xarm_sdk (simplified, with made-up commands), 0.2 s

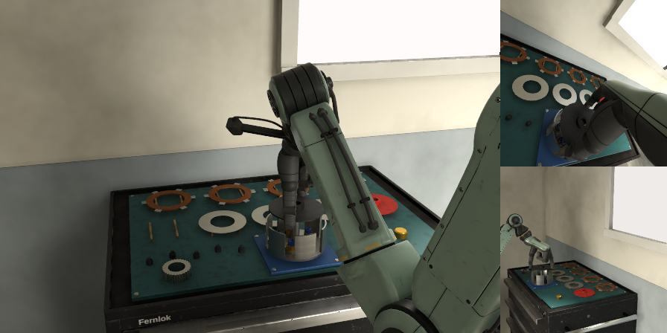R 544 3 98, 1 -1 -100, 79 -61 1, 63, tips 21 0 150, 20 111 151, 8 54 76, -14 52 67. Base. Camera -142 362 476, 87 -34 -37, -37 -93 0
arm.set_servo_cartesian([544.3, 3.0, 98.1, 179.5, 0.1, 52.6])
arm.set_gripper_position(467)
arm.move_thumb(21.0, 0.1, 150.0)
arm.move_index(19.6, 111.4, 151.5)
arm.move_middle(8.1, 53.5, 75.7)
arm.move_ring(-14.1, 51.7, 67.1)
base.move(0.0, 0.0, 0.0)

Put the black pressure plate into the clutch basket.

arm.set_servo_cartesian([544.3, 3.2, 98.8, 179.5, 0.1, 52.6])
arm.set_gripper_position(354)
arm.move_thumb(19.9, 9.1, 151.0)
arm.move_index(20.3, 103.6, 152.5)
arm.move_middle(8.1, 53.2, 76.4)
arm.move_ring(-14.1, 51.8, 67.1)
